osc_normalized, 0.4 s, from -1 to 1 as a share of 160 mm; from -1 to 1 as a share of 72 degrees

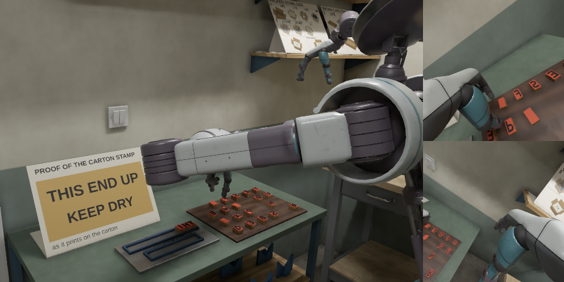R 561 -386 1368, 0 0 -100, 100 0 0, 119, tips 21 -14 152, 30 130 154, 6 130 155. L 687 26 919, 0 0 -100, -100 -2 0, 30, tips 21 -23 153, 22 -93 154, 8 -54 93. Base. Camera -314 978 1500, 72 -65 -26, -66 -75 4

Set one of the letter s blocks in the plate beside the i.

[0.000, 0.000, 0.000, 0.000, 0.000, 0.000, -1.00, 0.000, 0.000, 0.000, 0.000, 0.000, 0.000, 0.000, 0.000, 0.000, 0.147, -0.605, -0.146, 0.000, 0.000, 0.000, 0.50, 0.000, 0.000, 0.000, 0.000, 0.000, 0.000, 0.000, 0.000, 0.000, 0.000, 0.000, 0.000]
